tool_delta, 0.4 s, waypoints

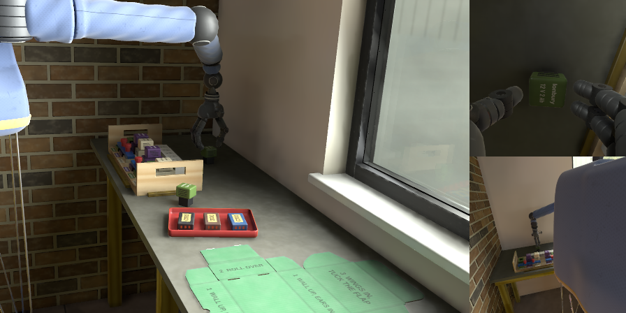R -71 571 2114, -1 100 0, -86 -1 -51, 65, tips 0 -45 177, 15 43 178, -15 43 178. Base. Camera 1518, 2 28 96, 100 -6 0

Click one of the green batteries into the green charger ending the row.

R500500525500500500501t500500500i500500500m500500500 B500500500
